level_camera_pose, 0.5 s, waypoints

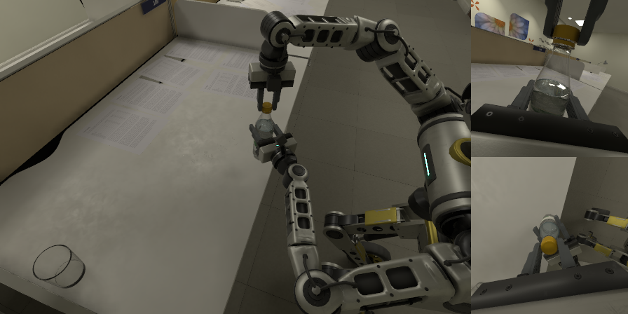R 95 441 585, 0 100 1, 100 0 10, 31. L 89 534 603, -38 -7 92, 93 -2 38, 56. Camera 1442, 1 75 66, 100 -1 0
R524610396500600501600500510031 L522634401462493592593498538056

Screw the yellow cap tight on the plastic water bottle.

R524610396500600501600500493020 L522633401462493592592499538050
